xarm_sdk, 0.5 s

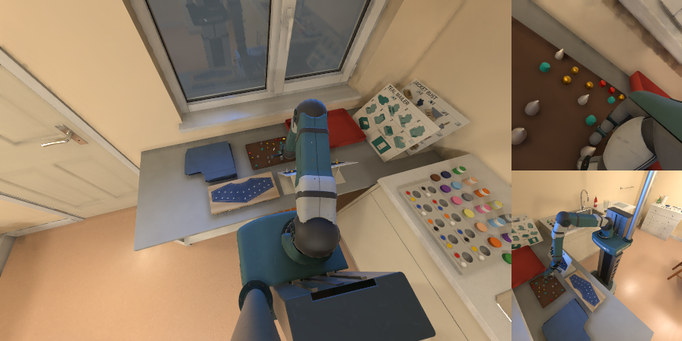R 605 -124 19, 0 0 -100, 97 -25 0, 10, tips 15 30 124, 15 64 125, 6 44 74. Base. Camera 5 160 934, 50 -9 -86, -19 -98 0
arm.set_servo_cartesian([605.0, -124.0, 18.6, -180.0, 0.1, 75.8])
arm.set_gripper_position(85)
arm.move_thumb(15.1, 29.5, 124.2)
arm.move_index(15.1, 64.1, 125.0)
arm.move_middle(6.5, 44.0, 73.9)
base.move(0.0, 0.0, 0.0)

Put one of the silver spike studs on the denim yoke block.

arm.set_servo_cartesian([602.2, -122.1, 19.9, -179.9, 0.0, 75.9])
arm.set_gripper_position(86)
arm.move_thumb(14.8, 29.2, 123.8)
arm.move_index(14.5, 64.7, 125.2)
arm.move_middle(6.5, 43.9, 73.8)
